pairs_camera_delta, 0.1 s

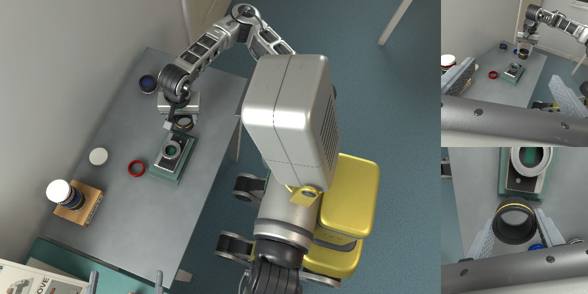R -108 -82 1010, 1 38 93, -100 0 1, 56. L -176 247 645, -2 -82 57, 100 2 5, 110. Base. Camera 1737, -1 -38 -92

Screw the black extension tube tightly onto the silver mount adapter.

R: position x=-22 y=+19 z=-16 rotation rx=-0.5 ry=-7.8 rz=-19.0 grip=-10 | L: position x=+0 y=+0 z=+0
